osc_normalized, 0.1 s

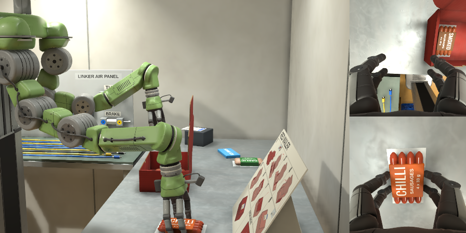R 631 -418 18, 15 -2 -99, -12 -99 0, 67, tips 18 -43 146, 18 40 146, -18 41 146, -18 -43 146. L 501 241 151, 17 -5 -98, -1 -100 5, 96, tips 18 56 147, 18 -55 147, -18 -55 147, -18 56 147. Base. Camera 702 -1568 531, -7 98 -17, 100 7 -1

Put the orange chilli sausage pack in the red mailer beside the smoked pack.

[-0.004, 0.006, 0.143, 0.000, 0.000, 0.000, 0.16, 0.000, 0.000, 0.000, 0.000, 0.000, 0.000, 0.000, 0.000, 0.000, 0.000, 0.000, 0.000, 0.002, -0.002, 0.000, 0.000, 0.000, 0.000, -0.51, 0.000, 0.000, 0.000, 0.000, 0.000, 0.000, 0.000, 0.000, 0.000, 0.000, 0.000, 0.000, 0.000, 0.000, 0.000]
